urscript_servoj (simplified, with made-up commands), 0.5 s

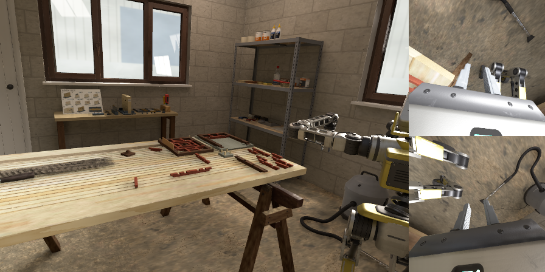R joints 97 8 -80 110 -80 98 -17, 299 39 857, 0 0 -100, 87 50 0, 30. L joints 98 82 -82 119 -81 104 38, 341 358 858, 0 0 -100, 0 -100 0, 30. Torso joints 232. Base. Camera -1415 239 1312, 83 49 -25, 52 -85 6
right: servoj([1.6940, 0.1353, -1.4047, 1.9137, -1.3920, 1.7019, -0.2895])
right: rq_move(185)
left: servoj([1.7065, 1.4360, -1.4259, 2.0811, -1.4183, 1.8065, 0.6669])
left: rq_move(185)
set_torso([0.232])
set_base([0.000, 0.000, 0.0000])

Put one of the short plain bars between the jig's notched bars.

right: servoj([1.6949, 0.1321, -1.4055, 1.9108, -1.3916, 1.7031, -0.2891])
left: servoj([1.7057, 1.4389, -1.4260, 2.0815, -1.4193, 1.8040, 0.6643])
set_base([-0.149, 0.024, -0.3184])
